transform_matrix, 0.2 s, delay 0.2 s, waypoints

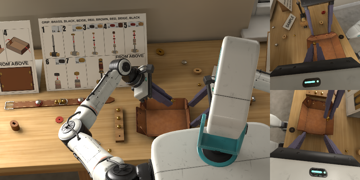R 472 -64 53, 6 51 -86, 99 -13 0, 84. L 527 24 80, -10 -67 -73, -99 15 -1, 13. Base. Camera -490 271 1407, 63 -7 -77, -14 -99 -2
right matrix: 0.109 0.992 0.065 0.472 0.850 -0.126 0.511 -0.064 0.515 -0.001 -0.857 0.053; gripper: 0.084
left matrix: -0.118 -0.988 -0.096 0.527 -0.723 0.152 -0.674 0.024 0.681 -0.011 -0.733 0.080; gripper: 0.013
base: 0.000 0.000 0.000

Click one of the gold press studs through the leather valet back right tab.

right matrix: 0.109 0.992 0.059 0.471 0.865 -0.123 0.486 -0.065 0.490 -0.002 -0.872 0.044
left matrix: -0.085 -0.992 -0.088 0.533 -0.708 0.122 -0.695 -0.006 0.701 0.003 -0.713 0.068; gripper: 0.000
